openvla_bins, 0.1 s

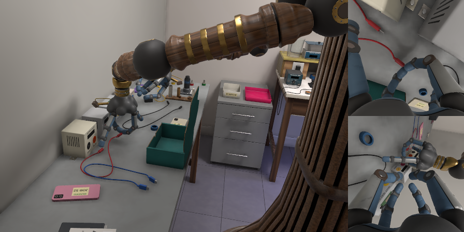R -145 -110 1429, -59 67 -45, -61 -74 -30, 29, tips 0 -24 179, 24 0 179, 0 24 179, -25 0 179. L -221 74 1325, -6 91 42, -88 -24 40, 0, tips 0 8 162, 139 0 163, 0 -8 162, -142 0 161. Base. Camera 1465, 5 -91 -42

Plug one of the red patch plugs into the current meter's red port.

128 128 128 128 128 128 38 128 128 128 128 128 128 128 128 128 128 128 128 128 128 128 128 128 128 0 128 127 127 127 128 129 128 129 127 129 128 129 128 128 128
